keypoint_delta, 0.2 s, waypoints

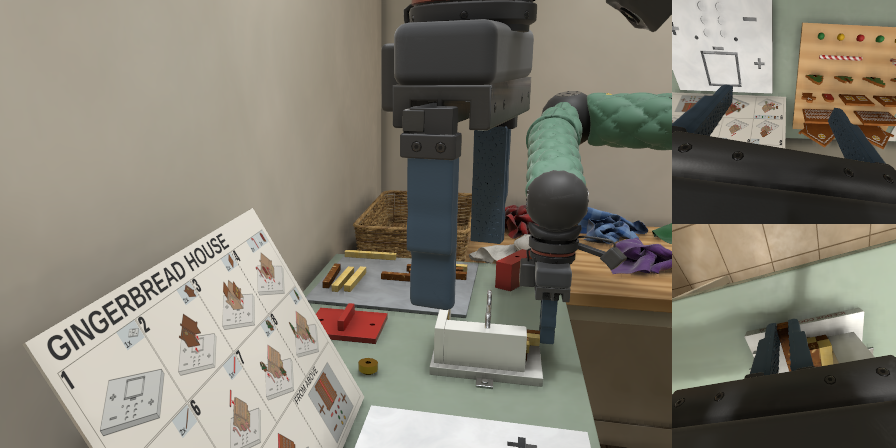R 317 410 887, 0 100 1, -26 1 -96, 12. L 71 105 340, 0 100 0, -43 0 -90, 110. Base. Camera 453, 0 25 97, 100 2 0

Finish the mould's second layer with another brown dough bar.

R490500503499501496502501505 L500502500500499500500499500 B500500500
